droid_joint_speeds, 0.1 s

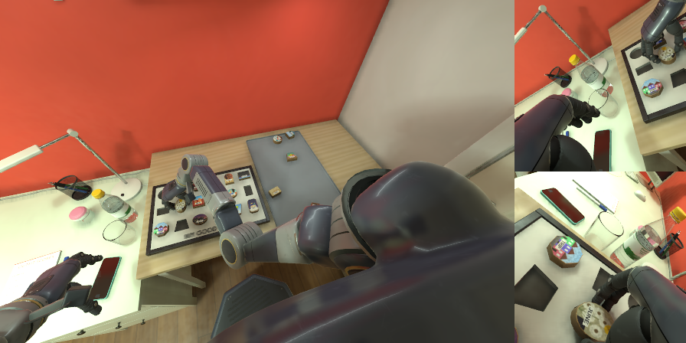R joints -41 44 44 56 7 -78 -72, 541 69 32, 1 1 -100, 27 96 2, 41, tips 16 18 125, 24 74 126, 6 74 126, -10 43 56, -22 42 51. L joints 106 62 -99 141 46 -75 33, 330 273 186, 0 -1 -100, -100 0 0, 96, tips 15 12 123, 21 -106 124, 4 -106 125, -13 -107 122, -28 -104 102. Torso joints 638. Base. Head -31 52. Camera 97 -36 673, 53 -31 -79, -51 -86 0

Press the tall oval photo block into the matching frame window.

[-0.05, 0.02, -0.03, 0.24, -0.02, -0.21, 0.11, 0.50, -0.004, 0.010, 0.000, 0.000, 0.000, 0.000, 0.000, 0.000, 0.000, 0.002, -0.015, 0.032, 0.005, -0.016, 0.017, 0.02, 0.00, 0.00, 0.01, 0.00, 0.01, -0.01, 0.00, 0.000, 0.000, 0.000, 0.000, 0.000, 0.000, 0.000, 0.000, 0.000, 0.000, 0.000, 0.000, 0.000, 0.000, 0.000, 0.000, 0.000, 0.000, 0.00, 0.00, 0.00]
